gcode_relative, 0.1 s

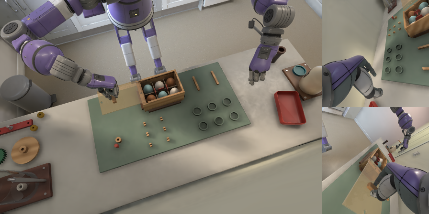R 486 -209 127, 32 0 -95, 0 100 0, 3, tips 15 34 124, 16 59 126, 6 46 62, -10 43 56. L 617 362 177, 24 20 -95, -64 76 0, 25, tips 16 -19 124, 15 -74 125, 6 -43 74, -10 -40 66. Base. Camera 888 -88 825, -38 8 -92, 30 95 -4

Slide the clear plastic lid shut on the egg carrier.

T1 G91 G1 X0.5 Y0.7 Z-1.1 A0.3 B-1.3 C-0.8 S0.0
T2 G91 G1 X0.0 Y0.0 Z0.0 A0.0 B0.0 C0.0 S24.9
